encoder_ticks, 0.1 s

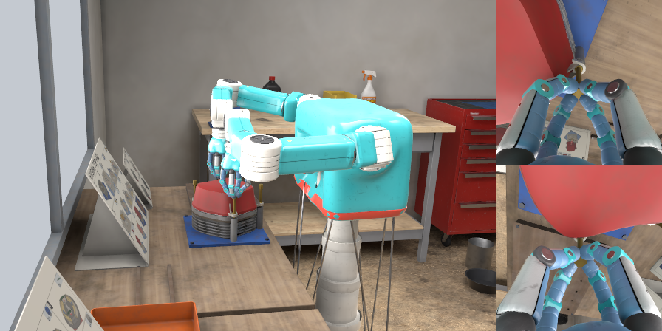R joints 89 53 -75 118 97 -86 110, 381 -144 976, 0 1 -100, 89 -45 -1, 7, tips 0 -8 122, 9 0 123, 0 13 123, -11 0 123. L joints 85 35 -65 112 -89 96 -112, 365 62 978, 0 0 -100, -90 43 0, 8, tips 0 10 123, 11 0 123, 0 -12 123, -10 0 122. Torso joints 428. Base. Camera 600 1528 1469, -18 -95 -26, -98 17 3
3059,2652,1200,3394,3149,1074,3301,7,0,-8,122,9,0,123,0,13,123,-11,0,123,3015,2448,1305,3324,1038,3141,775,8,0,10,123,11,0,123,0,-12,123,-10,0,122,428,0,0,2048

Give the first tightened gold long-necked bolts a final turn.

3061,2655,1198,3393,3150,1076,3422,0,0,14,105,-25,0,93,0,-24,92,25,0,93,3014,2449,1307,3325,1039,3142,656,0,0,-14,106,-21,0,96,0,22,96,21,0,97,428,0,0,2048
